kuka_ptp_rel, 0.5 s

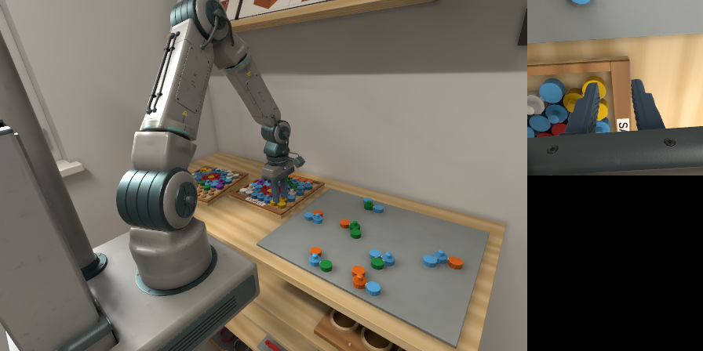R joints -26 33 -18 121 22 29 78, 479 83 76, 0 1 -100, -100 -6 0, 32. Torso joints 540. Base. Camera -123 -471 524, 63 66 -41, 69 -72 -9

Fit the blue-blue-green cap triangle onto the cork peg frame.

PTP_REL {A1 18.78, A2 -0.38, A3 0.08, A4 0.79, A5 -0.92, A6 -0.12, A7 -17.57}
